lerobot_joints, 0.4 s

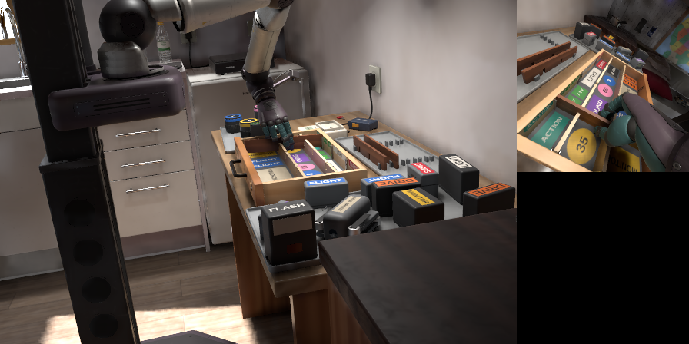R joints -10 82 50 89 97 -92 11, 432 203 795, 17 -7 -98, -7 -100 6, 0, tips 17 39 124, 24 54 126, 9 54 125, -11 43 56, -22 42 51. Torso joints 749. Base. Camera 68 -1181 1195, 19 93 -31, 97 -23 -10
{"j1.pos": -9.9, "j2.pos": 82.1, "j3.pos": 49.9, "j4.pos": 89.3, "j5.pos": 97.3, "j6.pos": -91.6, "j7.pos": 11.0, "grip.pos": 0, "thumb_x.pos": 17.1, "thumb_y.pos": 38.9, "thumb_z.pos": 124.4, "index_x.pos": 24.4, "index_y.pos": 54.4, "index_z.pos": 125.5, "middle_x.pos": 9.3, "middle_y.pos": 53.9, "middle_z.pos": 125.3, "ring_x.pos": -10.6, "ring_y.pos": 43.1, "ring_z.pos": 55.6, "little_x.pos": -22.2, "little_y.pos": 42.0, "little_z.pos": 50.8, "t1.pos": 749.4, "forward.pos": 0.0, "left.pos": 0.0, "turn_left.pos": 0.0}

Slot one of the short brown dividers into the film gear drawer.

{"j1.pos": -10.9, "j2.pos": 84.5, "j3.pos": 48.3, "j4.pos": 87.7, "j5.pos": 96.0, "j6.pos": -90.2, "j7.pos": 11.8, "grip.pos": 0, "thumb_x.pos": 20.1, "thumb_y.pos": 64.9, "thumb_z.pos": 113.5, "index_x.pos": 21.3, "index_y.pos": 42.6, "index_z.pos": 120.5, "middle_x.pos": 5.2, "middle_y.pos": 38.9, "middle_z.pos": 117.3, "ring_x.pos": -10.3, "ring_y.pos": 43.2, "ring_z.pos": 55.9, "little_x.pos": -21.7, "little_y.pos": 42.0, "little_z.pos": 50.9, "t1.pos": 749.2, "forward.pos": 0.0, "left.pos": 0.1, "turn_left.pos": 0.0}
